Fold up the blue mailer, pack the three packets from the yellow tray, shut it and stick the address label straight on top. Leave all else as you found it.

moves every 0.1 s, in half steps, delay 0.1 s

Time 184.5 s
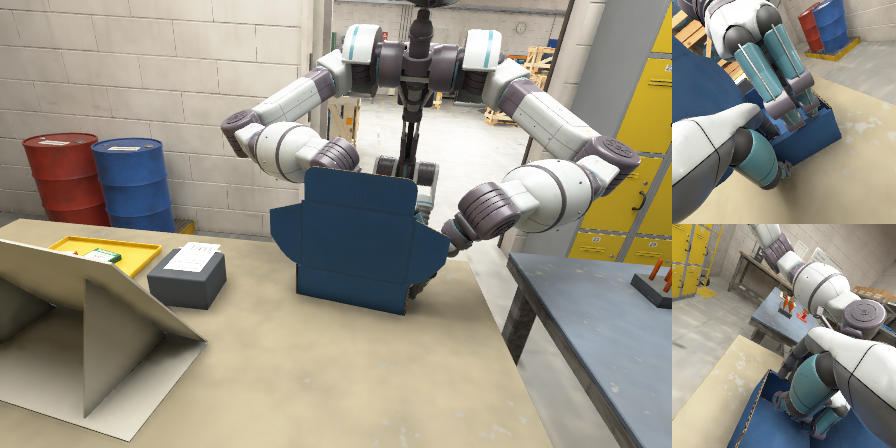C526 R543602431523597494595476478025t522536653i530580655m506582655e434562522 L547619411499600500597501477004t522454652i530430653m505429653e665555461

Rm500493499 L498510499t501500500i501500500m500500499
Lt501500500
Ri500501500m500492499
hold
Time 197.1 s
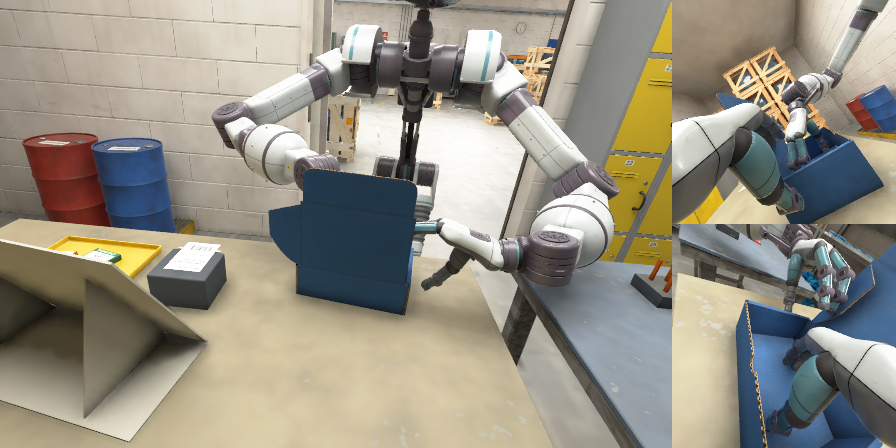C526 R514620427500600499565500424090t521503653i529613655m506612654e424558533 L544599408431570517568571483098t521501653i530383655m507384654e669575475

L477502467m499497500e470492479
Rm499504501 L485502462
Rt503503501m499505501 L487502461
L492502473
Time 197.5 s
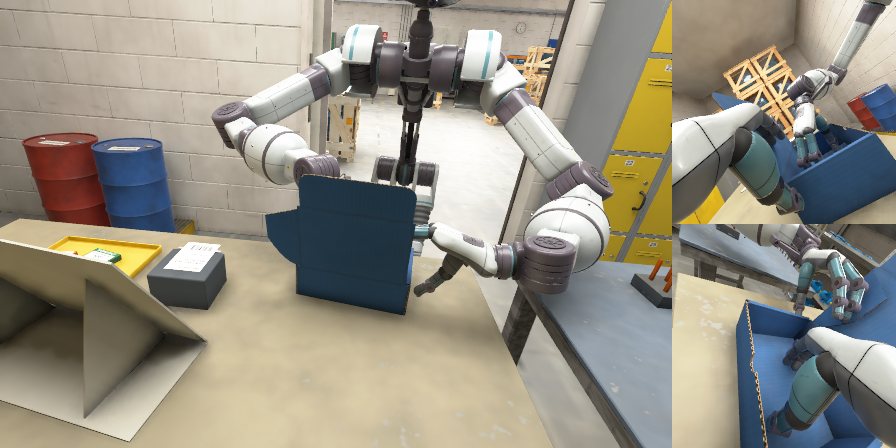C526 R514620427500600499565500424090t521503653i529613655m506612654e424558533 L541599402431570517568571483098t521501653i530383655m507383654e663574470

L498502487
L513502509
L529502530m498498501
Rt504502500 L542502539e562498532
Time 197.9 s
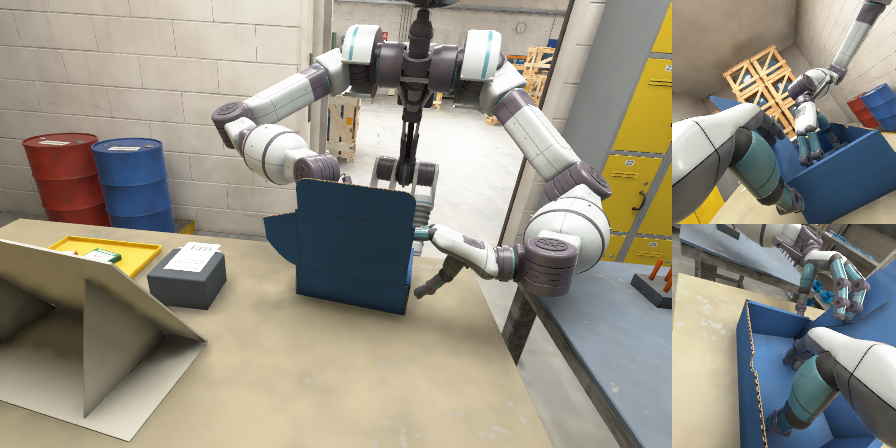C526 R514620427500600499565500424090t521503653i529613655m506613654e424558533 L543599404431571517569571483099t521501653i530383655m506381655e666575472

L547504540m498500500e564496533
Rm499505501 L553504532m499501500e560494533
Rt504502501 L561506522e555494533
L568502510m500501500e551490528
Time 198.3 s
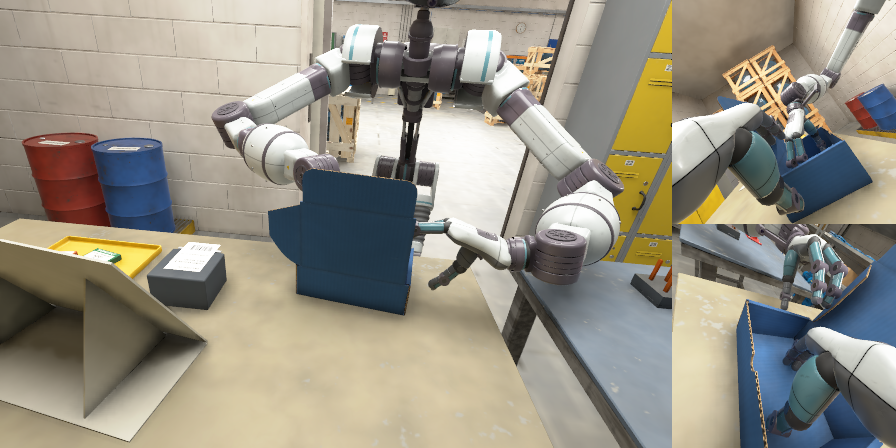C526 R514620427500600499566500425090t521503653i529613655m506613654e424558533 L554599412431571516569571483099t521501653i530383655m505381655e678573479

L570504502m500501500e546488525
L548504499m501502500
hold
Rm499506501
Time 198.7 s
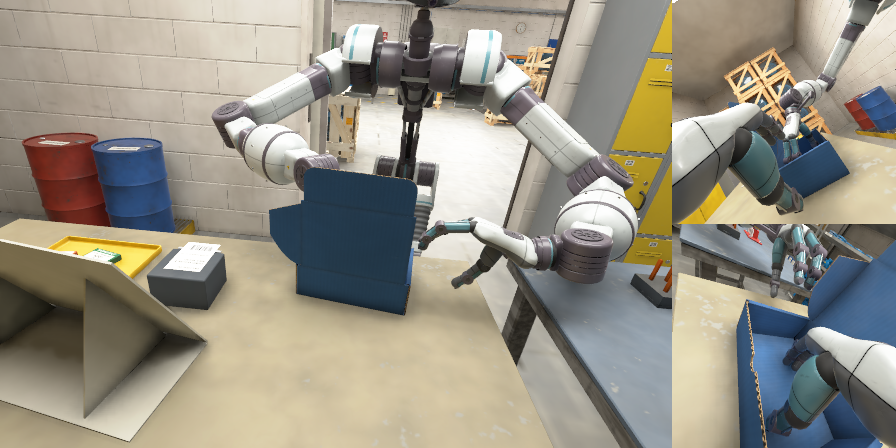C526 R514620427499600499566500425090t521503653i529613655m506613654e424558533 L564599413431570516568571484098t521501653i530383655m506383655e684572482

hold
hold
hold
R499480502 L505492532499492486500t501499500
R499434502 L510480569499486472500t501497501
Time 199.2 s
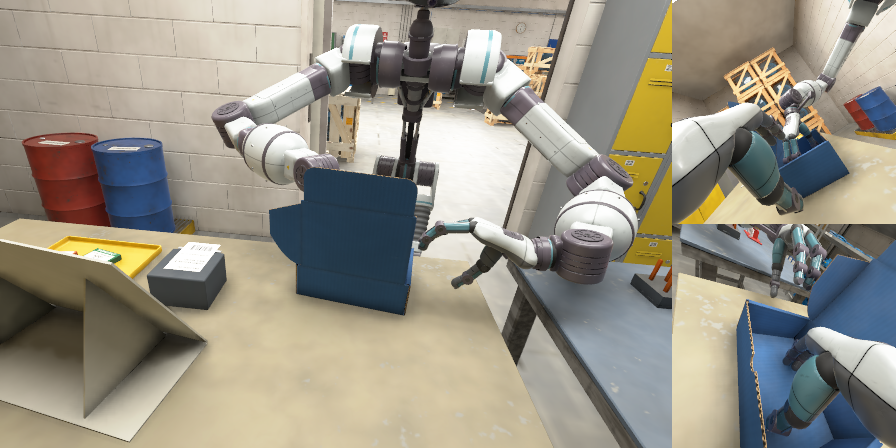C526 R514620427499600500566500425089t522504654i529613655m506613654e424557533 L564599413431571517569571484098t521501653i530383655m506383655e687570483

R496392503t500500499m500501501e481454497 L513470592499484465500t500499500e597416531
R489388508497498496500t497500499i500499500m501500499e476448503 L515470597499484465500t500498500
R461412513494490490500i501498500m501497499 L509472596499484465500t500494500i499503500m500502499
R430440519493482484500t498502500i501496500m501497499 L498476590501482464500t500500499i500502500
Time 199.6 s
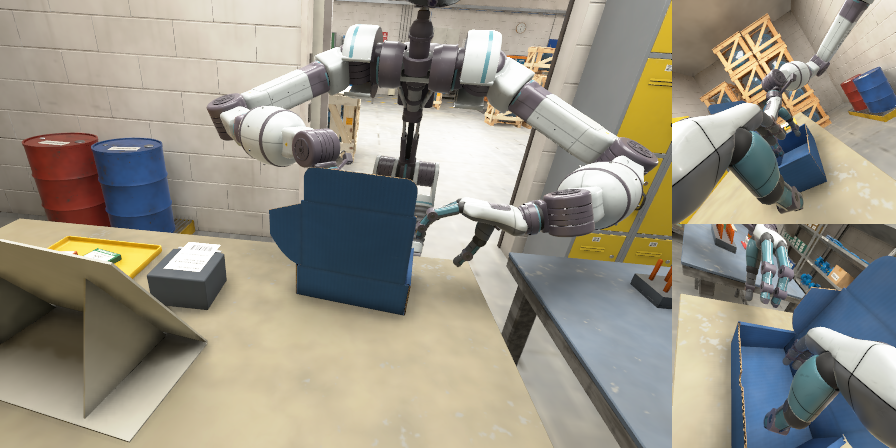C526 R513600428502600498566498425090t523505653i529613655m506617655e419549535 L567595431450586509586551493095t521499653i530383655m506383655e704553489

R401458523488476480500i500496500m500495500 L466482577501482464500t500498500i500501500m500501500
R389468528487474474500t499504500i500496500m500495500 L436486563502482467500t500503500
R383474529485472473500t500504500i500497500m500495500 L407492552502482471500
R383476529485472473500t500505500i500496500m500495500 L395494540501480473500
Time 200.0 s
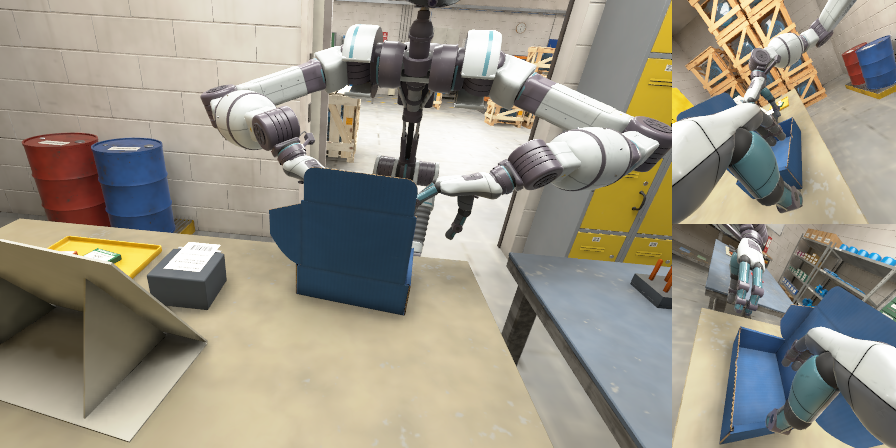C526 R494591433517598491576481438082t521507653i530608655m506612654e410547552 L559592445472596505596528505093t521498653i530385655m506385655e701545481

R385476526485472473500t500504500i500496500m500495500e485510560 L392496530502480476500i500501500
R386482520485470473500t500504500i500496500m500495500e496516537 L397500516501480478500t500499500i500500499m500501500
R393494496485470473500t500504500i500496500m500495500e511528497 L412508486499480481500i500499500
R404508467487472474500t500505500i500496500m500495500 L427516450500478484500t500494501i500502501m500502500
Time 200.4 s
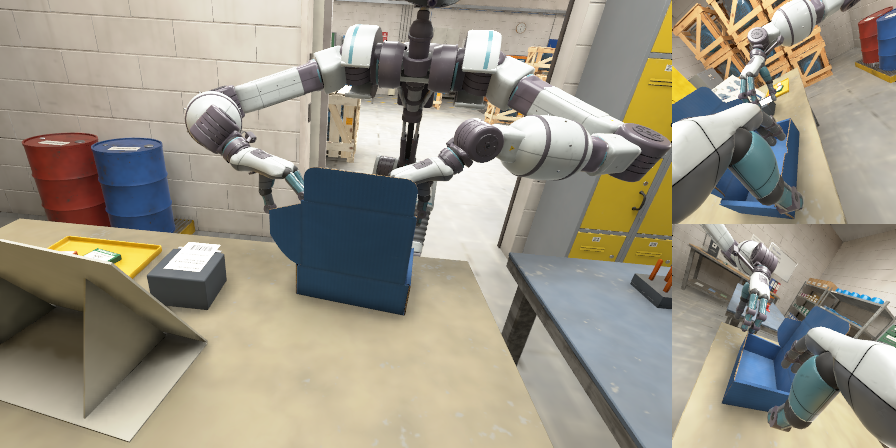C526 R472586437537592486582461458072t522512653i530603655m506605654e409550561 L538591450488599504598511519093t521499653i530385655m506385655e680549466

R419522439488474477500i500497500m500495500 L441524424498480487500t500499500i500501500m500500499e418508459
R431528423488476480500i500498500m500499500 L450524413497480489500t500496500i500505500m500501500e427504467
R451526411491480484500t500499500m500499500 L459534418496482491500t500492500i500507500m500503500e436508476
R468518405494488490500t500501500i500499500 L464548428497484494500t500502500i500499500m500500501e445518483
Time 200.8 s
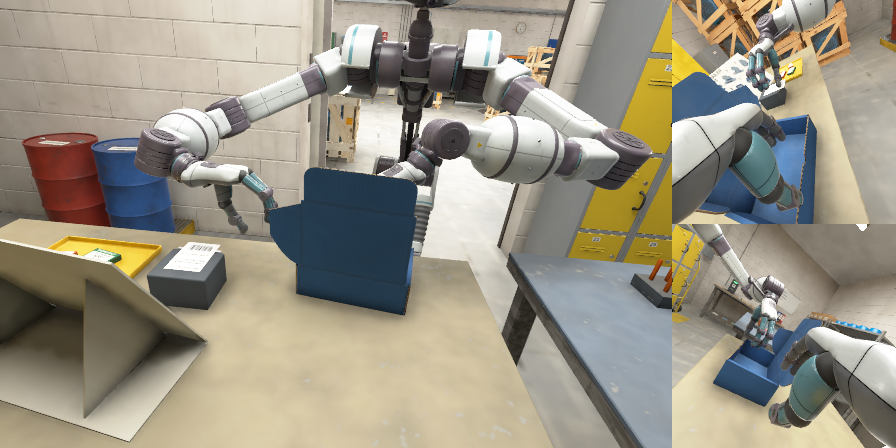C526 R456589425555582485579443477064t522516653i530600655m506601655e420557540 L527596434497600502594502533087t522495654i530388655m506386654e664551458

R493510418498494495500t499500500 L475570450497490496500m500499500e463528498
R512508441497498496500t500499500i500501500 L489588474e481540510
R528508465498500495500t500495500i500505500m500504500 L499592493497498501500e495542518
R536512485498500492500t500499500i500502500m500501500 L502584501e500540516
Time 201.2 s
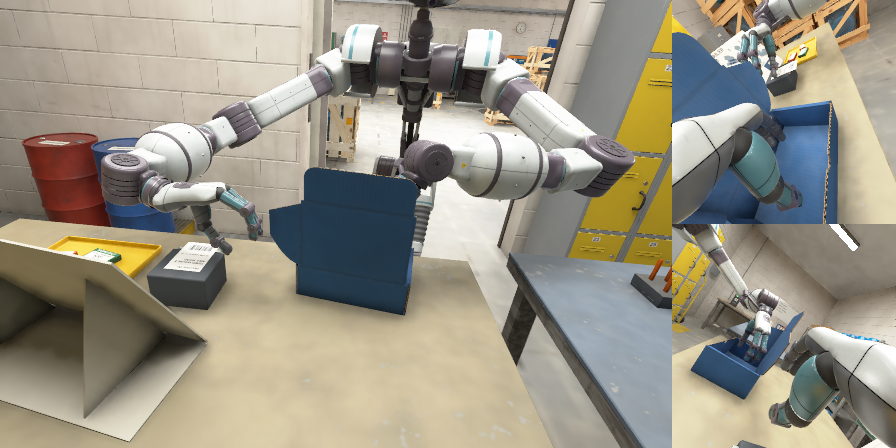C526 R455591410560578486576438482064t521516653i530600655m506601655e430557523 L523611425500600501592500539091t521497654i530387655m506386655e658557459

R534506512t500497500i500504500m500503500 L502564501e499528513
R529510539498500495500t500499500i500501500m500501500 L502554501
R518508558t500496500i500504500m500504500 L500530500
R512514566498500495500t500499500i500501500m500501500 L504526502m500501500
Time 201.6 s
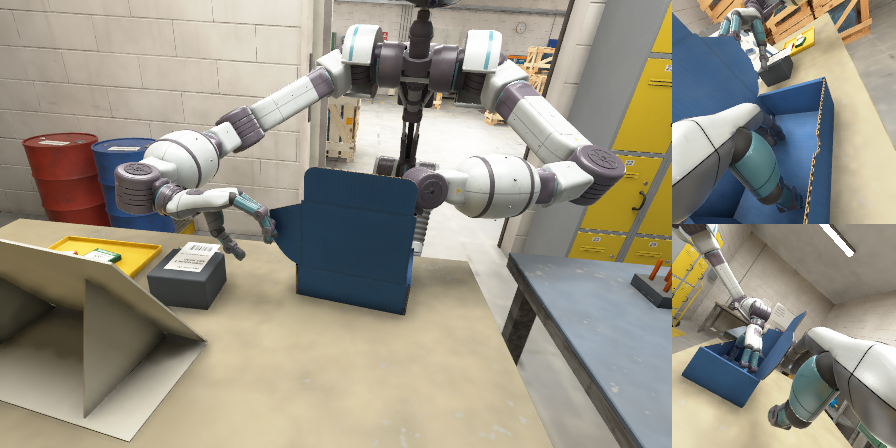C526 R462592414564576485574435483071t521513653i530604655m506604655e428562531 L522621425500600500592500539093t522500653i530387655m506387654e657561460

R519516561498500492500t500496500i500503500m500503500e471526573 Lt500493500i500503500m500502500
R530518553499500490500t500499500i500501500m500501500 Lt501489501i500506501m500503501
R544518540499500490500t500496500i501505500m500504500 Lt501488501
R557516525t500499500i501503500m500501500 L506524501500500500500t500489501i500505500
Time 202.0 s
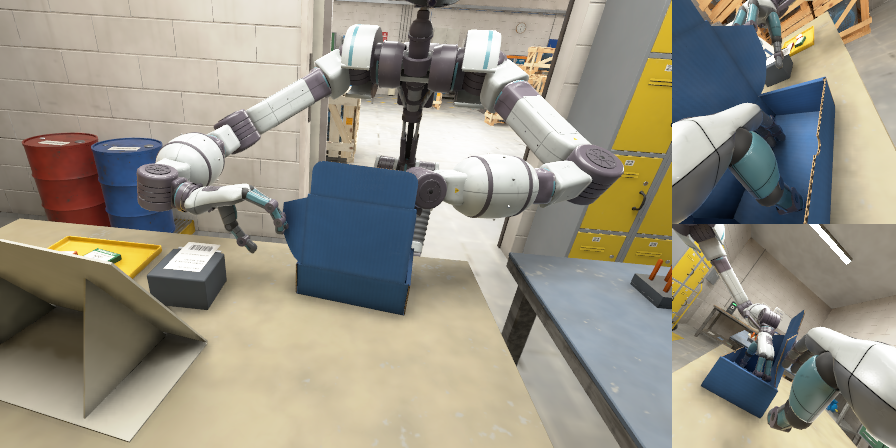C526 R467595426567573484571431483076t521510653i529606655m506606655e423567545 L522621425500600500592500539093t521500653i530387655m506387654e657561460

R561516506498498495500t500496500i502507500m500504500 Lm500502500
R559516489t500499500i502504500m500501500 L504526500
R554514477t500496500i501507500m500504500e518510480 Lt501492501i500501500
R553510470t500494500i500508499m500507500e517504473 Lt501493500i499500500m500502500
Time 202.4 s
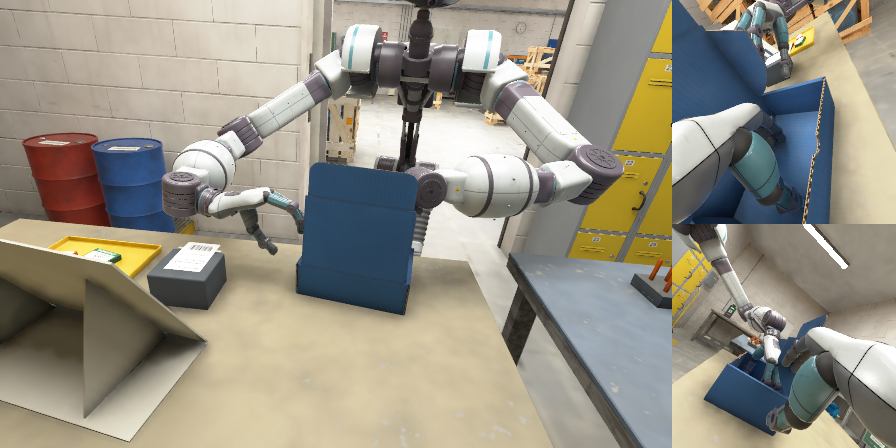C526 R479598427569570483569429484083t521507653i531611655m506608654e425571545 L522621426500600500592500539090t521499653i530390655m506387654e657561460

R547506464t500493500i499505500m500511500 Lt501494500i500499500
R538506459m500511500 Lt500495500i500498500m500501500
R522500455m499508500 Lt501496501m500500501
R506502455i500499500m499505500 Li500498500
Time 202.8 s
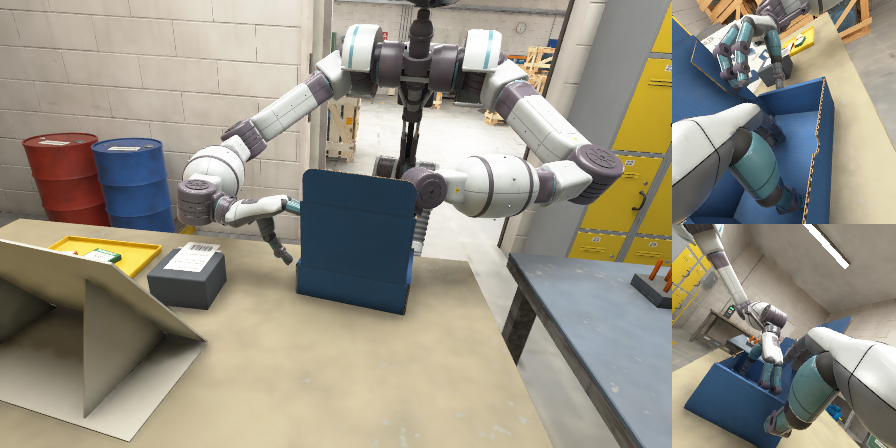C526 R488599421569570484569429484097t521500653i530618655m506618654e430572538 L523621426500600500592500539091t521499653i530390655m506387654e657561460

R495502459
R491502458 Lt500497500
R491500470m499501500
Li500499500
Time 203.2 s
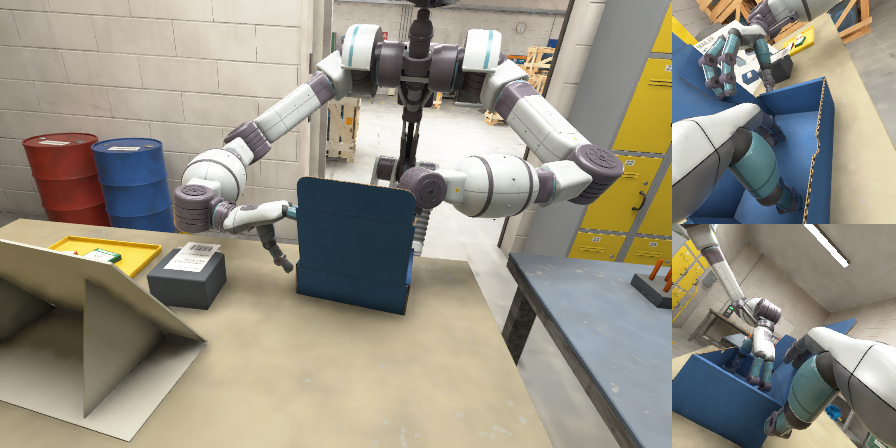C526 R487599413569570484569429485099t521499653i530617655m507620654e434571530 L522621425500600499592500539091t521499653i530389655m506387654e657561460

R494504515m498500500
R489504540502502501500e467500548
R482504557m498498500 Lt500497501
R479502559
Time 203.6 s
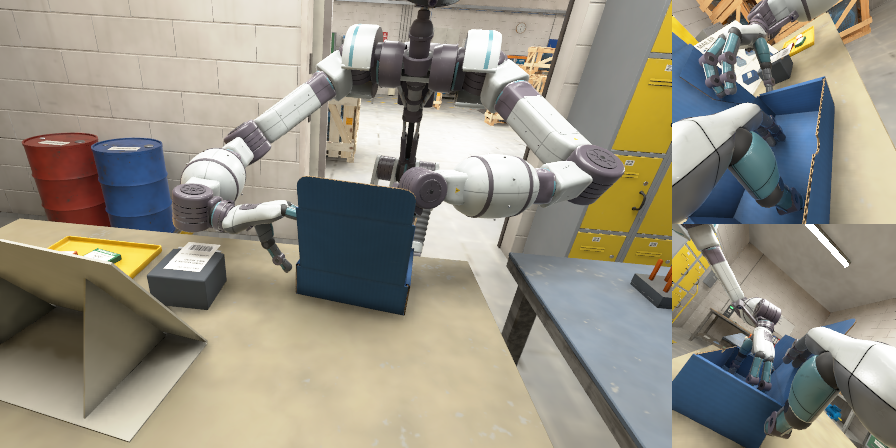C526 R486599418569571484569430484099t521499653i530617655m506621654e429571538 L522621425500600499592500539092t521499653i530388655m506387654e657561460

R469502556m499497500
R459502550
R446504543m500498500e473488545
R439504537m501499500e476484535 Lt500496500
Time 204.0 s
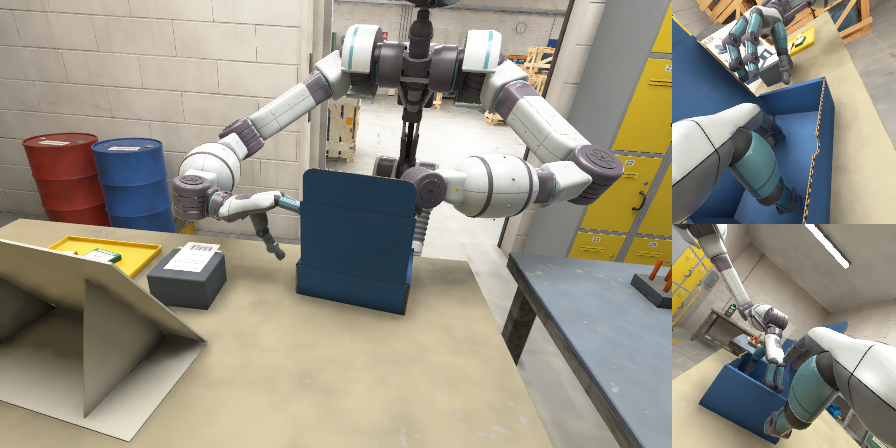C526 R479599430568571483569430484097t521499653i530617655m505617654e423571549 L522621425500600500592500539092t521499653i530388655m506387654e657561460

R454504525
R481504510m501500500
hold
hold
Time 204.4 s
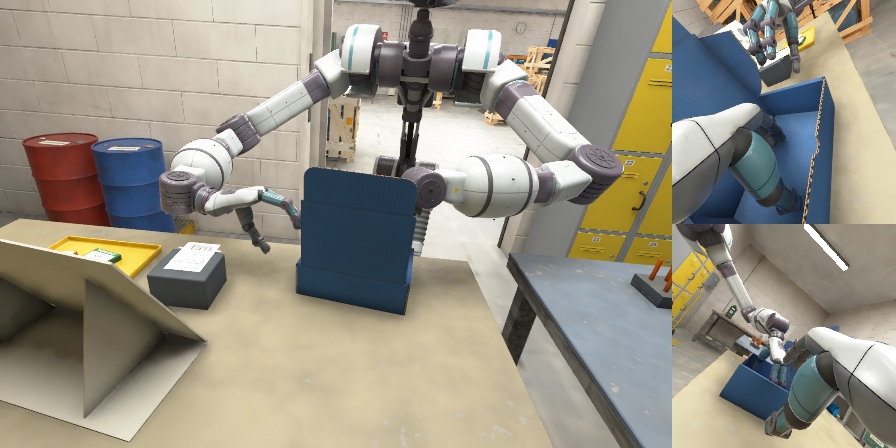C526 R472599434569571483569429484097t521499653i530617655m506617654e421570552 L522621425500600499592500539092t521500653i530388655m506387654e657561460

Lt500497501
hold
R497504494
hold
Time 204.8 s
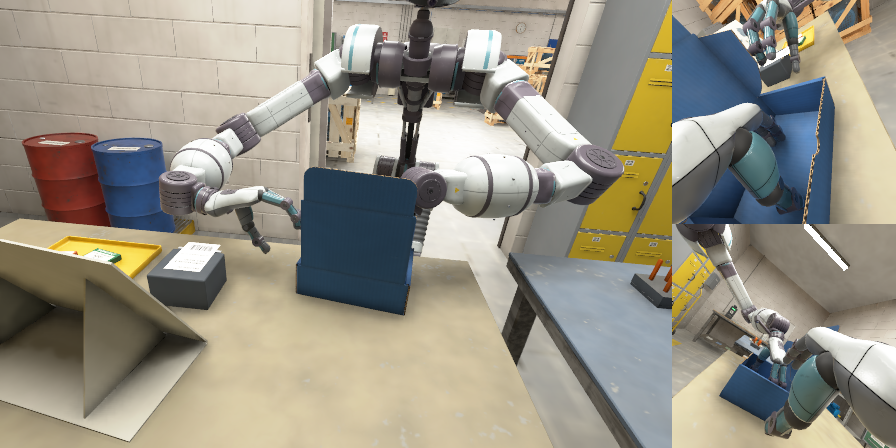C526 R472599434569571484569429484097t521499653i530617655m506617654e421570552 L522621425500600499592500539092t521499653i530388655m506387654e657561460

Lt500496500
Lt500495500i500501500
hold
R496502498 L504522500
R468496492503500511500 L504490500t500496501
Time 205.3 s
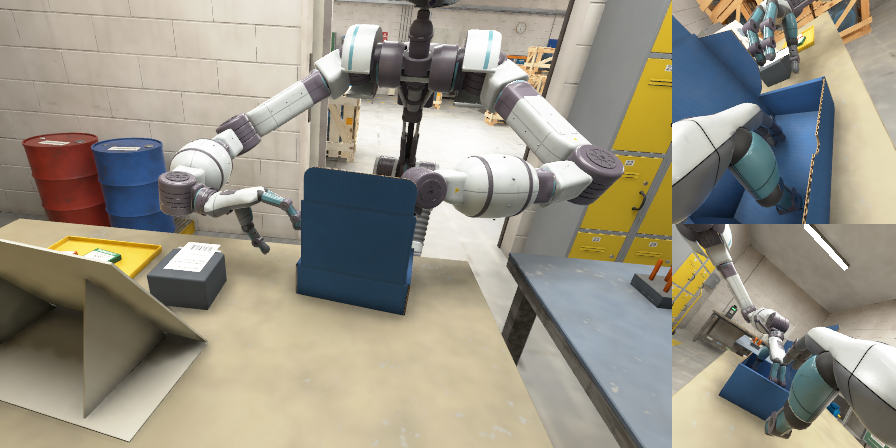C526 R472599434569571484569429484097t521499653i530617655m506617654e421570551 L522621425500600499592500539092t521499653i530388655m506387654e657561460

R434490484507502524500 L504446500i500499500
R411480478508502534500 L504408502t500499500i500499500
R408482484509502537500i500499500m500499500e477434471 L505396507i500501500m500501500e511452483
R410482485511502538500e481434469 L514416519501504503500t500499500
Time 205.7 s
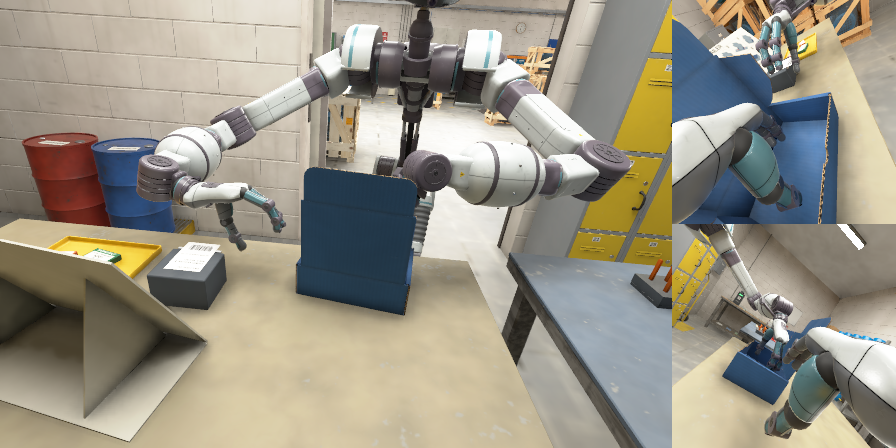C526 R455597430553584487582446480097t521499653i530616655m506617654e418560547 L523606426500600499592500539088t521496653i530388655m506387655e659555458

R409484482511502538500e486438467 L523436524t500494500i500505500m500503499
R409486479511502538500t500499500e493444464 L540462527500506504500t500498500i500502500m500502500
R409486479509502537500e493444462 L551472524499508506500t500498500i500502500m500501500
R410484480509502537500 L565480515499508506500t500490500i500507500m500504500
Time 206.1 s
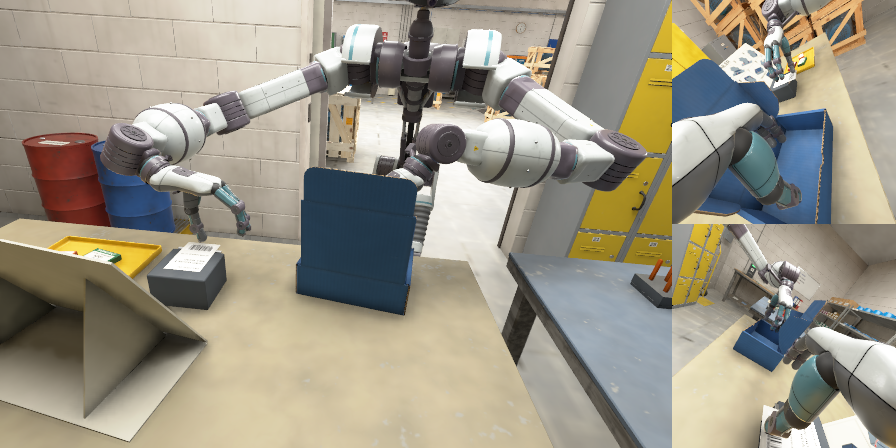C526 R435594426530595493592470476096t521500653i530616655m506616654e416548540 L530596431496600498594504535082t521493653i530391655m506389655e669550460

R412484481509502537500t500501500 L571480507499508506500t500498500i500502500m500503500
R412484481509502537500 L576482499499508506500t500497500i500503500m500505500
R417486481510502535500 L575482496501508507500t500499500i500502500m500501500
R443492487507500524500 L575482493501508507500t501488500i500509500m500503500
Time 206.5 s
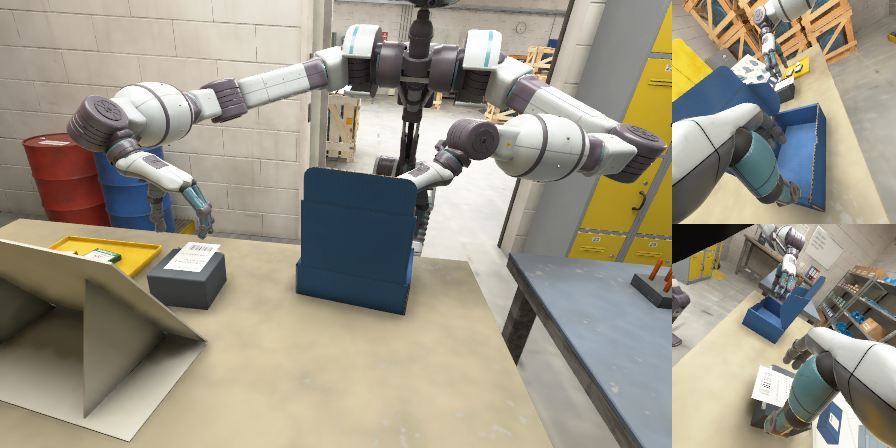C526 R416591423506600499596494473095t521501653i530616655m506616654e417538531 L545591432491600497595509530073t521488653i530396655m506394655e684546468

R476498494504500514500 L575480493499508506500t500499500i500501500e572468540
R496502498 L571482487499508506500t500499500i500502500m500505500e564468538
L563482480499508506500t499500500i500502500m500505500e554470534
L555486466501508507500t500497500i500505500m500505500e537480527
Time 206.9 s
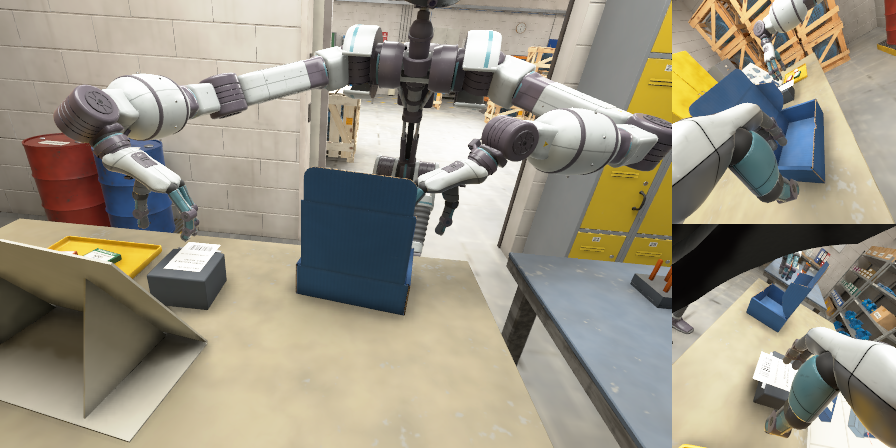C526 R412590422500600500596500473095t521501653i530616655m506616654e418536529 L559587430486599496596514524064t521484654i530400655m506398655e697540476

L546488454499508506500m500505500
L527494463t500495500i500504500m500502500
L510498482t501489498i500507499m500504499
Lt500500499i500499500m500502500
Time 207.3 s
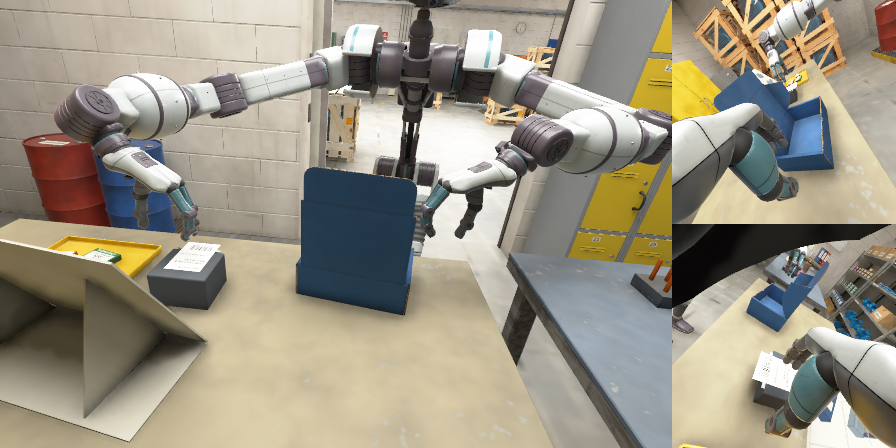C526 R413590422500600500596500473095t521501653i530616655m506616654e418536529 L566585423483598496596518520053t522477653i530406655m506402654e701538478

L499500502500500500500t500503500i500497500
Li500496500
Li500499500
hold
hold
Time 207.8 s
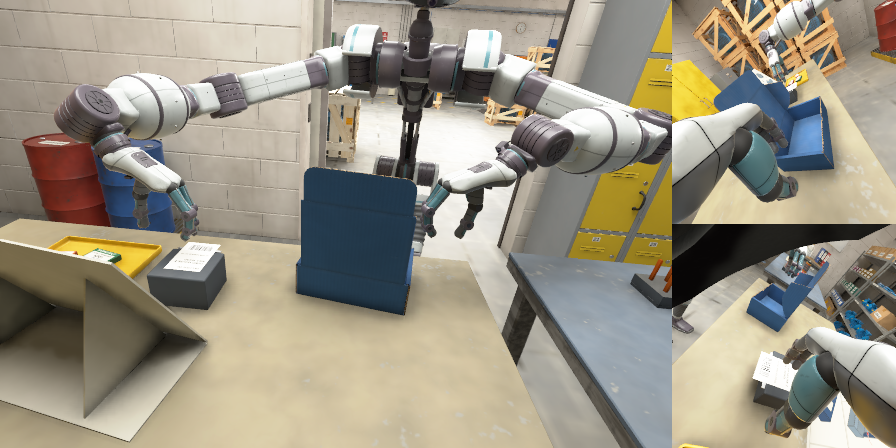C526 R413590422500600500596500473095t521501653i530616655m506616654e418536529 L566585424483598496596518520056t521480653i530404655m506404655e701538479

R502500501 L501500503
hold
hold
hold
hold
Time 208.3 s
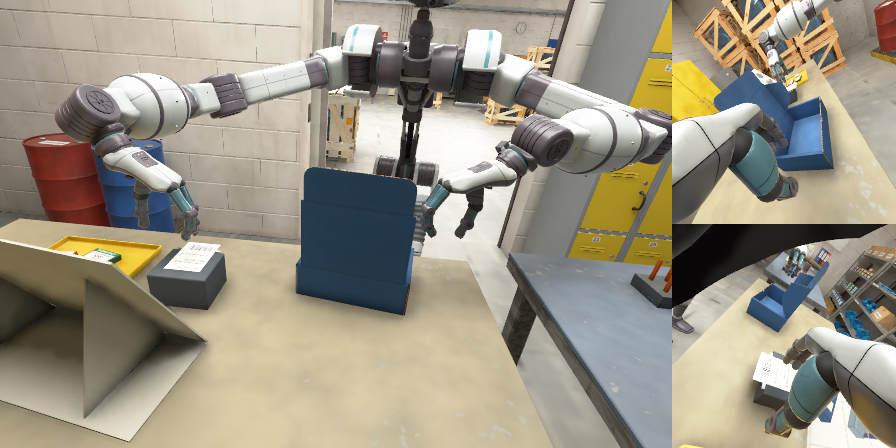C526 R413590422500600500596500473095t521501653i530616655m506616654e418536529 L566585424483598496596518520056t521480653i530404655m506404655e701538479

L503500499
L504500500 B501499500
L506500501 B501497500
L506500501 B501496500
L509500500 B502495500
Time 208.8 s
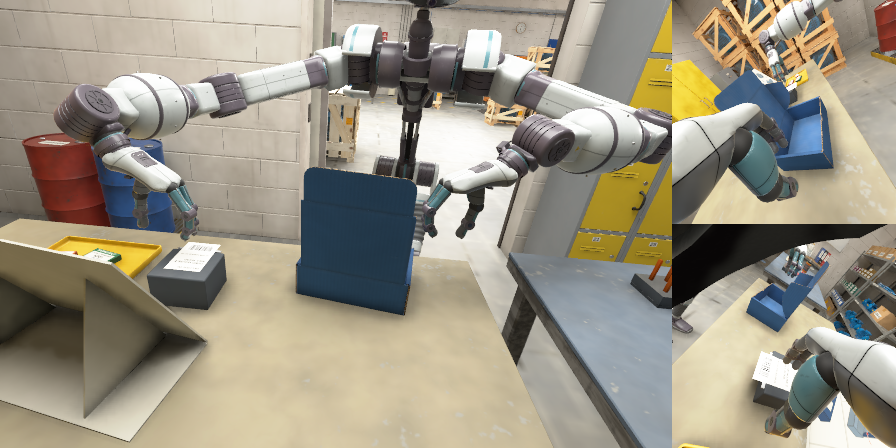C526 R412590422500600500596500473095t521501653i530616655m506616654e417536529 L566585424483598496596518520056t521480653i530404655m506404655e701538479

R499500502 L513500501 B503494500
L516502500 B503493500
L518502501 B503492500
L520500502 B503491500
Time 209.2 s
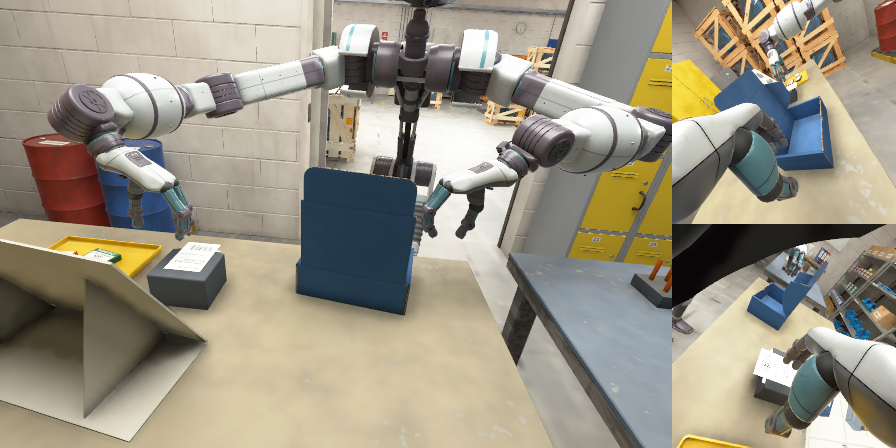C526 R409590422500600500596500473095t521501653i530616655m506616654e414536529 L566585424483598496596518520056t521480653i530404655m506404655e700537481

L521498503 B504489500
L524500502 B504488500
L524500502 B505488500
L527502501 B505488500
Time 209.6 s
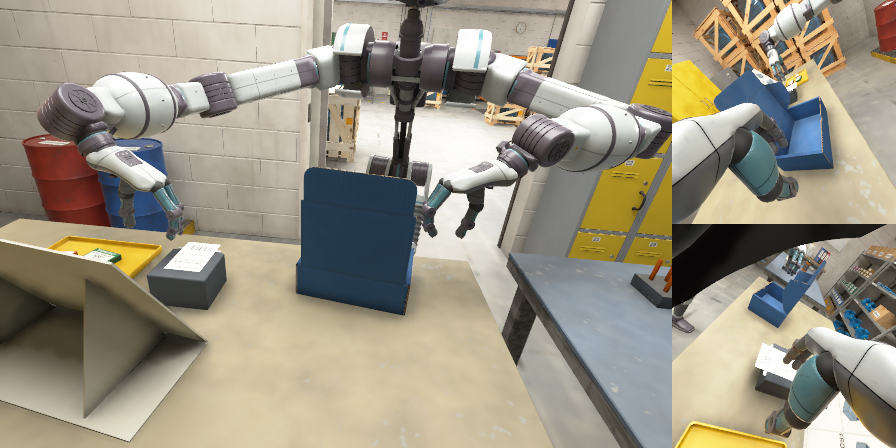C526 R404590421500600500596500473095t521501653i530616655m506616654e409536529 L566585424483598496596518520056t521480653i530404655m506404655e698536484

L530500500 B506487500
L531502501 B506485500
L530500503 B506485500
L530500503 B506484500
